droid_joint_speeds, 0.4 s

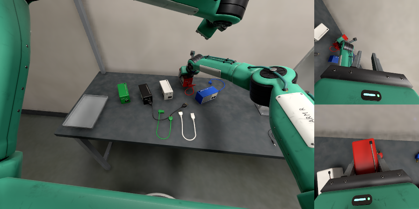R joints 89 10 -114 44 91 -38 -154, 905 -105 87, 57 15 -81, 25 -97 0, 60. L joints 130 2 -109 91 64 -68 156, 673 -119 468, 90 -7 -44, 35 -51 79, 32. Torso joints 622. Camera 136 7 611, 67 7 -74, 11 -99 0

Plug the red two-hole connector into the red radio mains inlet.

[-0.15, -0.06, 0.00, -0.12, -0.06, 0.09, 0.00, 0.55, 0.00, 0.00, 0.00, 0.00, 0.00, 0.00, 0.00, 0.71, 0.000]
